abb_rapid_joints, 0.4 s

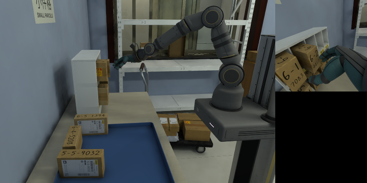R joints 29 17 1 109 15 -9 53, 577 -246 281, 80 18 -58, 22 -98 -1, 56, tips 13 5 104, 18 73 105, 3 74 105. Torso joints 575. Base. Camera 578 825 527, -10 -93 -34, -99 11 1
MoveAbsJ [28.6,17.4,1.0,108.6,15.4,-8.5,53.0], vmax, fine, tool0;
g_MoveTo 55.7;
Set_thumb [12.9,5.1,104.3];
Set_index [18.0,73.3,105.2];
Set_middle [2.9,73.6,105.4];
Set_torso [574.7];
Set_base [0.0,0.0,0.0];

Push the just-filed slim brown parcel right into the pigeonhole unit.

MoveAbsJ [25.7,23.4,-0.3,100.0,15.9,-5.7,53.1], vmax, fine, tool0;
g_MoveTo 55.4;
Set_thumb [12.6,4.9,104.3];
Set_index [18.0,73.1,105.2];
Set_middle [2.9,73.7,105.4];
Set_base [0.1,0.1,0.0];
